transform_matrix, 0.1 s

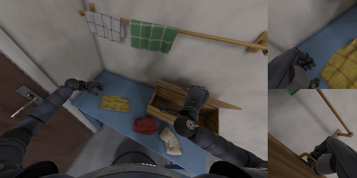R 432 -300 305, 62 -51 -60, 54 -28 79, 0, tips 15 44 123, 20 52 125, 5 48 125, -13 56 121, -27 58 108. L 576 261 102, 0 -10 -99, -89 45 -5, 30, tips 15 -24 124, 21 -69 125, 4 -69 125, -13 -70 122, -28 -71 109. Base. Head 0 52. Camera 126 -1 719, 61 0 -79, 0 -100 0
right matrix: 0.567 0.543 0.620 0.432 0.817 -0.276 -0.506 -0.300 -0.104 0.793 -0.600 0.305; gripper: 0.000; thumb: 0.015 0.044 0.123; index: 0.020 0.052 0.125; middle: 0.005 0.048 0.125; ring: -0.013 0.056 0.121; little: -0.027 0.058 0.108
left matrix: -0.453 -0.892 0.001 0.576 -0.887 0.450 -0.100 0.261 0.089 -0.046 -0.995 0.102; gripper: 0.030; thumb: 0.015 -0.024 0.124; index: 0.021 -0.069 0.125; middle: 0.004 -0.069 0.125; ring: -0.013 -0.070 0.122; little: -0.028 -0.071 0.109
base: 0.000 0.000 0.000
head: 0.000 0.909

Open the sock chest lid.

right matrix: 0.574 0.540 0.615 0.435 0.812 -0.281 -0.511 -0.301 -0.104 0.793 -0.600 0.310; thumb: 0.018 0.065 0.113; index: 0.019 0.039 0.119; middle: 0.005 0.043 0.122; ring: -0.012 0.054 0.121
left matrix: -0.453 -0.892 0.002 0.576 -0.887 0.450 -0.101 0.261 0.089 -0.047 -0.995 0.103
